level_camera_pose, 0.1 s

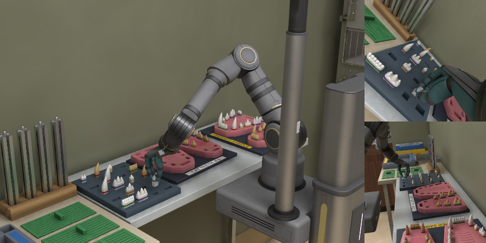R -84 734 1511, 1 100 0, -71 1 71, 8, tips 13 26 105, 18 47 106, 3 46 106. Base. Camera 1605, 0 34 94, 100 0 0
R479683628501600500429501571008t500500500i500500500m500500500 B500500500

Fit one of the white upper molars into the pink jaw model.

R479675643501600500429501570000t500505499i499497499m500496498
